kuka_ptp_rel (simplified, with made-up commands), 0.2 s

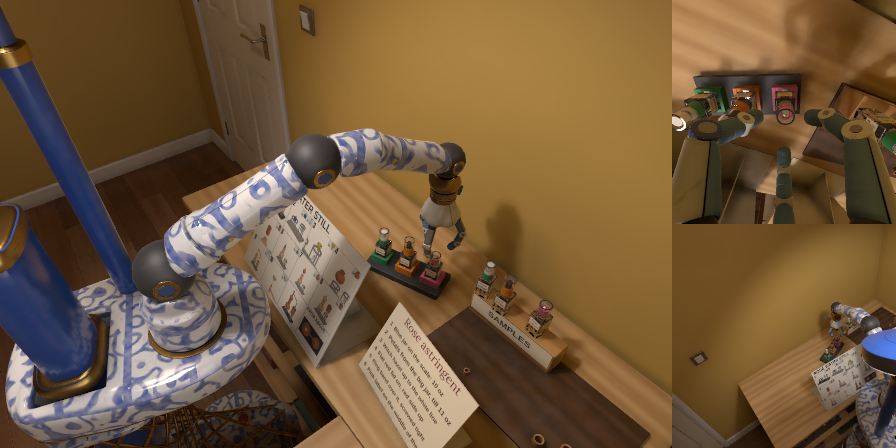R joints -2 56 11 60 -11 64 95, 663 73 152, 1 -1 -100, 14 -99 1, 54, tips 0 -35 147, 30 17 147, -30 18 147. Torso joints 573. Base. Camera 217 -645 978, 19 71 -68, 96 -29 -4

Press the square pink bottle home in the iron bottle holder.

PTP_REL {A1 1.58, A2 -9.75, A3 2.41, A4 12.57, A5 -1.22, A6 -7.04, A7 2.63}
GRIP(58.7)
